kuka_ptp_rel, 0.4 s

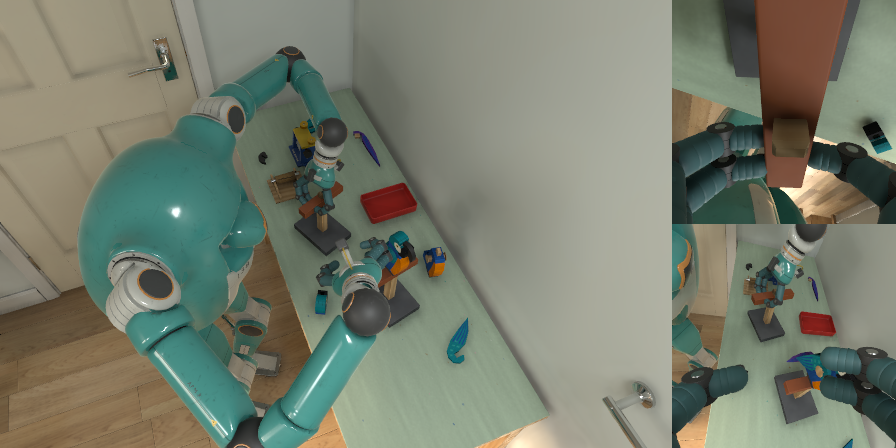R joints 69 53 -16 107 120 -88 34, 397 -74 397, -21 79 -58, 84 45 30, 49, tips 0 -34 131, 12 33 132, -12 33 132. L joints 34 80 -26 139 -82 83 24, 250 224 146, -22 -29 -93, 79 -61 1, 22, tips 0 22 129, 12 -18 130, -12 -17 130. Torso joints 458. Base. Camera 465 -626 1249, -10 59 -80, 99 16 -1

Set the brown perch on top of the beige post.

R: GRIP(50.0)
L: PTP_REL {A1 -0.54, A2 -0.99, A3 -1.18, A4 -0.43, A5 -1.87, A6 -0.30, A7 -0.25}
L: GRIP(7.7)
